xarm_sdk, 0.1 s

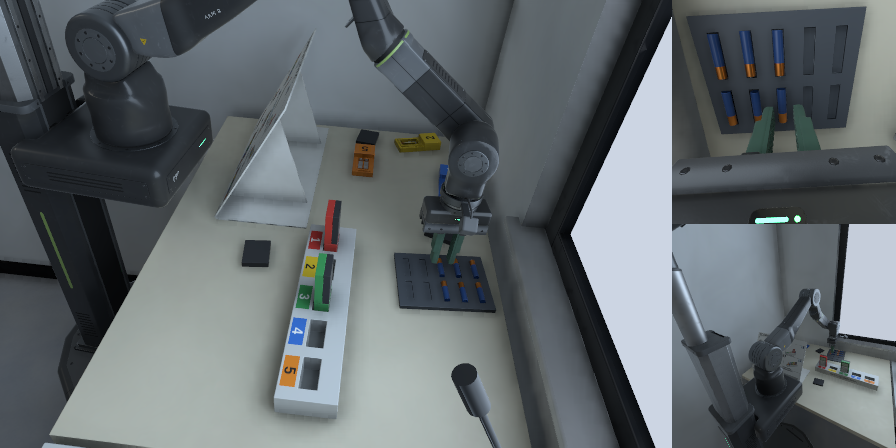R 695 -93 42, -3 -1 -100, -98 -21 3, 20. Base. Camera 593 -806 675, -11 76 -64, 98 19 5
arm.set_servo_cartesian([695.4, -93.2, 41.6, 178.5, 0.0, -77.9])
arm.set_gripper_position(156)
base.move(0.0, 0.0, 0.0)

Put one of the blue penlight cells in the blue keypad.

arm.set_servo_cartesian([696.9, -93.2, 37.2, 179.8, 0.0, -80.2])
